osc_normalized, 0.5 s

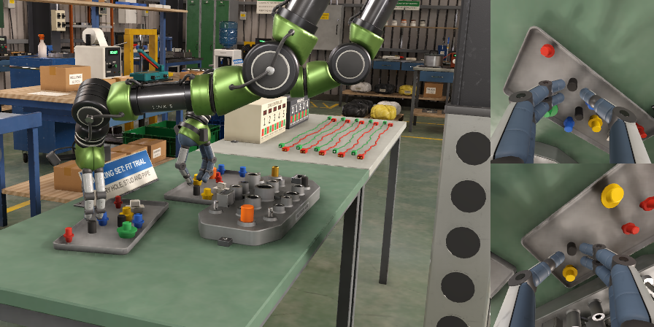R 554 0 51, -3 -7 -100, -34 -94 7, 22, tips 0 -20 146, 12 19 146, -12 19 147. L 586 366 52, -6 4 -100, 77 -64 -7, 22, tips 0 20 145, 12 -19 146, -12 -19 147. Base. Camera -223 1313 430, 43 -88 -22, -90 -44 3

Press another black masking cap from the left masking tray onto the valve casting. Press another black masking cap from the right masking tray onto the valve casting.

[-0.002, -0.002, -0.107, -0.012, -0.007, 0.000, 0.75, 0.000, 0.030, -0.001, 0.000, -0.025, -0.003, 0.000, -0.033, -0.001, -0.002, -0.001, -0.109, 0.007, -0.009, 0.000, 0.73, 0.000, -0.027, 0.000, 0.000, 0.027, -0.001, 0.000, 0.027, -0.001, 0.000, 0.000, 0.000]
